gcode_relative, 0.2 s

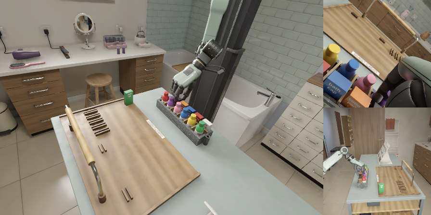R 429 151 93, 0 -10 -100, 99 -11 1, 12, tips 20 34 149, 21 78 150, 8 52 86, -13 48 79. Base. Camera 966 550 527, -57 -55 -61, -75 65 12

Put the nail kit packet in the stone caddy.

G91 G1 X0.0 Y0.0 Z0.0 A0.0 B0.0 C0.0 S11.9
M100 (middle) -1.0 -0.1 2.3
M100 (ring) 0.0 -0.1 1.3
